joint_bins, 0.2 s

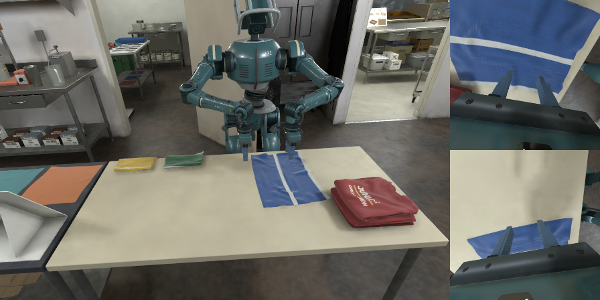R joints 77 24 -86 79 78 -86 -35, 521 -98 900, 1 0 -100, -100 -1 -1, 50. L joints 74 22 -81 77 75 -89 -37, 527 101 899, 0 1 -100, -100 0 0, 50. Torso joints 423. Base. Camera 1465 -183 1524, -85 0 -53, 3 100 -5

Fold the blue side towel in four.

128 128 128 128 128 128 128 116 128 128 128 128 128 128 128 117 128 128 148 128
